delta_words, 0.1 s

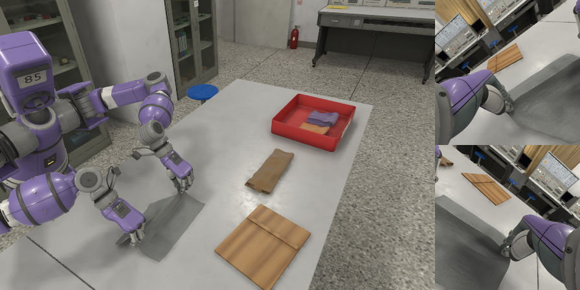R -258 682 502, 1 100 -1, 87 -1 -49, 0, tips 16 39 125, 23 50 126, 4 48 125, -12 47 122. L -152 681 689, 1 100 -1, -87 1 49, 0, tips 14 -38 125, 19 -52 126, 3 -48 126, -13 -47 122. Base. Camera 1543, -2 59 81, 100 4 0

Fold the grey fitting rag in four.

R right 5 up 9 near 2 ccw 1t502527488i496483492m501492496r500500500 L right 3 up 8 near 1 ccw 1t504470486i500516493m502509495r500500500 B500500500
